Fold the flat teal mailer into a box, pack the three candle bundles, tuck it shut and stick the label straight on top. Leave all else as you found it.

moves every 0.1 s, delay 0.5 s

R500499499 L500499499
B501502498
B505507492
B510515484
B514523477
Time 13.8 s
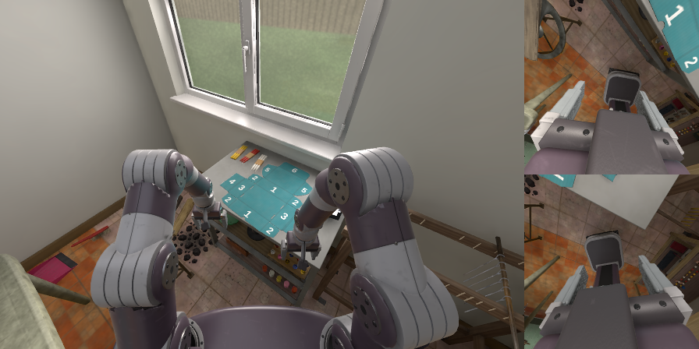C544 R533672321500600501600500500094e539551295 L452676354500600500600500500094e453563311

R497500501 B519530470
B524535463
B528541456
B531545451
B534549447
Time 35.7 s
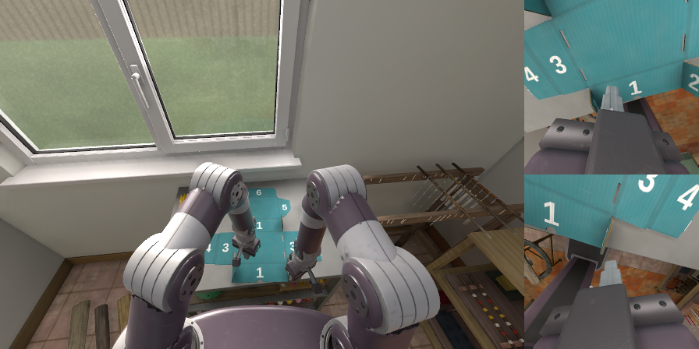C544 R534696310499600501577500563000e535569303 L489697335500600500580500440000e480575314

hold
hold
hold
L499499499
hold
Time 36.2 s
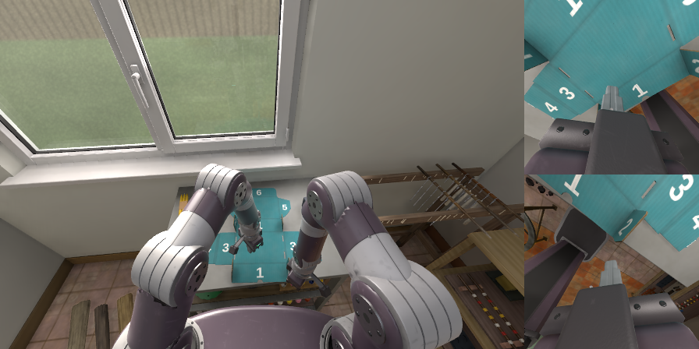C544 R533695306500600500563500578000e535568300 L491698339499600500565500424000e480576315

L499500499
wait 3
R498500503500490500500e499501506 L505512509500521499540
R496502507500478500500e495502513 L510525518500541499540e503514508
R495503511500468500500 L511530521500546500540e508534514
R494503512500462500500 L510528519500541500525
R494502510500465500500 L506520511501525500500
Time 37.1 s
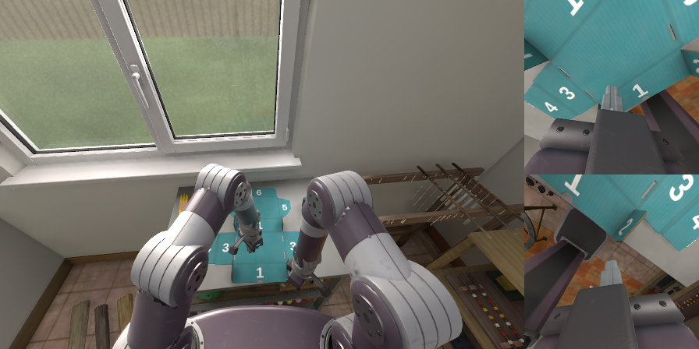C544 R533695306500600500563500578000e535568300 L491698339499600500566500425000e480576315

R495502508500473500500 L502511503
R497504508501485500500 L500508499
R499504511 L500508499
R500498515 L500508499500500500500
R499492520e502494510
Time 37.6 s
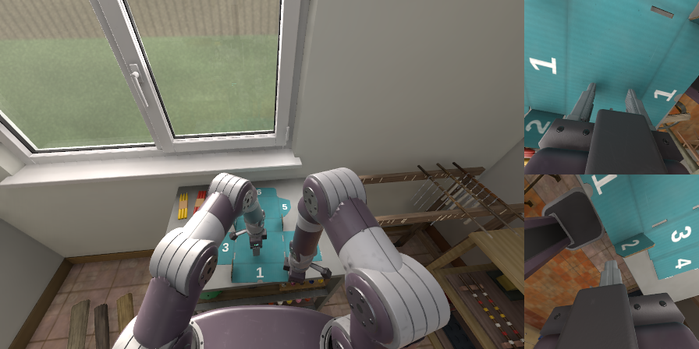C544 R530695311500600500517500599000e533569302 L496710347500600499506499400056e483589320

R499491527e505494503
R498492534
R498497538
R499503540
R500509537
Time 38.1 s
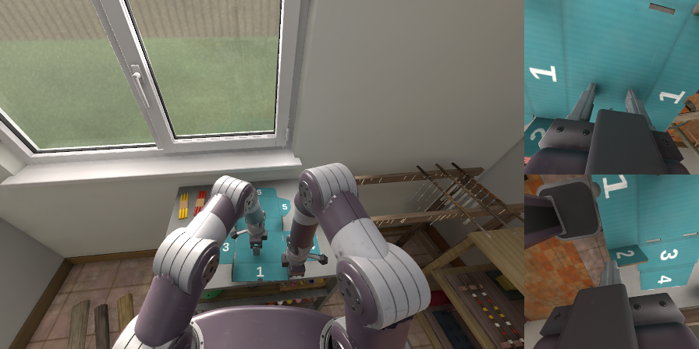C544 R530696318501600500497500600000e532570309 L496712350500600501502501400056e484592323

R500513532
R500515526
R500513522
R499498518501501500500
R497484519503500500500
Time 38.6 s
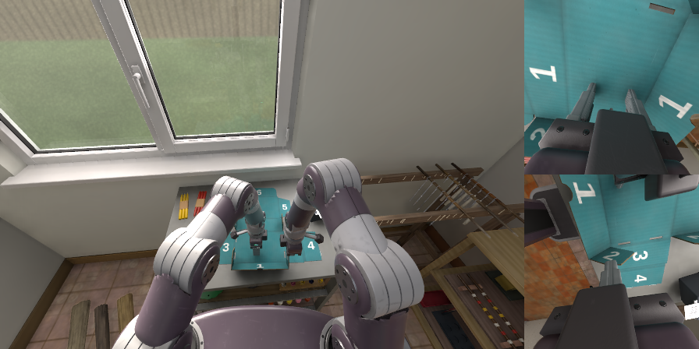C544 R529692335500600500497500600000e535569312 L496712350500600501503501400056e484592323

R497482533504500500500
R498490545504500500500
R498496551504501500500
R499499552504501500500
R499501552505500501500
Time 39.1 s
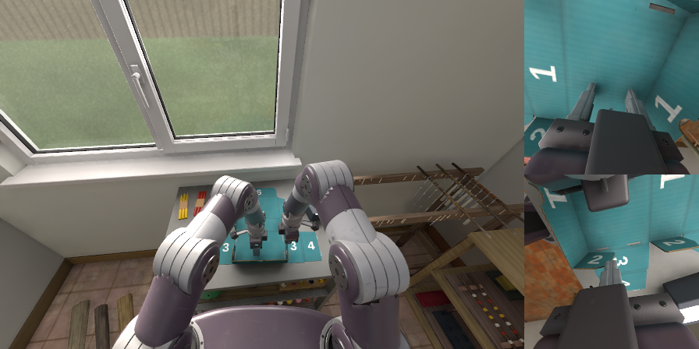C544 R529693348500600501498499600000e535575317 L496712349500600500503500400056e484592322

R498503550505500501500
R497513537505500500500
R496521522504500500500
R497518505
R499510492
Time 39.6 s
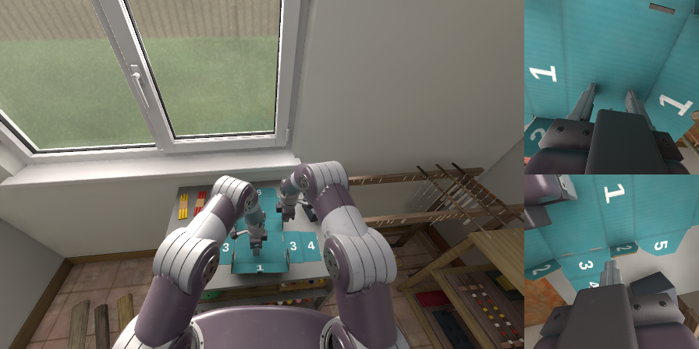C544 R528689373500600508498492600000e536579322 L496712349500600501503501400056e484592322

R500500485
R501496478500500500500
R501494471
R501495465
R502501461
